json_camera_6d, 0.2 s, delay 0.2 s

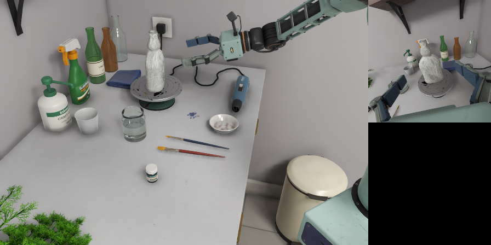R 2 -224 1114, -96 14 22, 10 -58 81, 138. Camera 659, 0 -81 -58
{"arm": {"position": [0.002, -0.224, 1.114], "rotation": [-0.241, -0.800, -0.549, 0.103, -0.583, 0.806], "gripper": 0.138}}

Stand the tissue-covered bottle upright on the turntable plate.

{"arm": {"position": [0.012, -0.230, 1.108], "rotation": [-0.241, -0.801, -0.548, 0.096, -0.581, 0.808], "gripper": 0.138}}
